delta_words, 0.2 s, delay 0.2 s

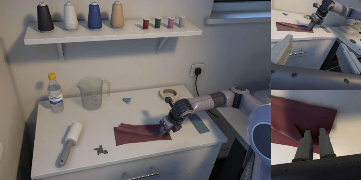R 176 748 780, -19 92 34, 86 -1 51, 18. L 52 614 365, 31 7 95, 94 -13 -30, 94. Camera 772, 3 56 83, 100 -5 0

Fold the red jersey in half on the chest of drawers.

R left 4 up 19 away 1 tipaway 0 open 42
